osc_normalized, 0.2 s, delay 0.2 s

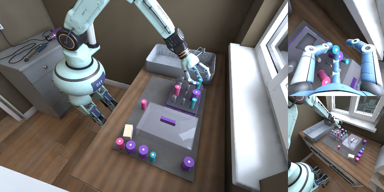R 682 64 165, 69 -15 -70, 9 -95 30, 35, tips 0 -20 147, 32 19 147, -16 10 146. Base. Camera 613 -547 638, -26 62 -74, 93 37 -1

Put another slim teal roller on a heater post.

[0.000, 0.000, -0.099, 0.000, 0.000, 0.000, 0.72, 0.000, 0.000, 0.000, 0.000, 0.000, 0.000, 0.000, 0.000, 0.000, 0.000, 0.000, 0.000]
